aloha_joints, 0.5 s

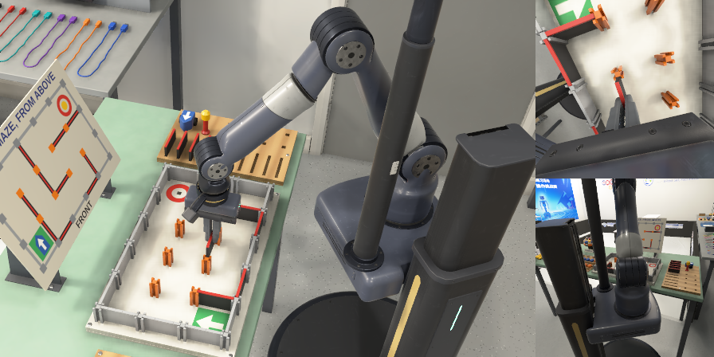R joints -86 41 90 1 48 -63, 92 450 74, -1 1 -100, 53 85 0, 5. Torso joints 507. Base. Camera -840 743 1168, 67 -30 -68, -35 -94 7
[-1.494, 0.714, 1.576, 0.012, 0.846, -1.095, 0.05, 0.507, 0.000, 0.000, 0.000]

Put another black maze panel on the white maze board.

[-1.493, 0.782, 1.587, 0.013, 0.766, -1.097, 0.00, 0.507, 0.000, 0.000, 0.000]
